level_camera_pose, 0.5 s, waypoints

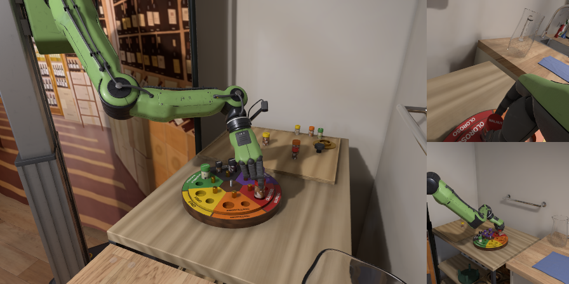R 113 361 602, 25 97 -1, 0 -1 -100, 14, tips 16 26 124, 15 64 125, 7 45 63, -11 43 56. Base. Camera 444, -1 38 92, 100 2 0
R528590400525597499500499400014t500500500i500500500m500500500r500500500 B500500500

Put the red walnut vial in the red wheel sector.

R528593400526597500498501400000t501510498i501490497
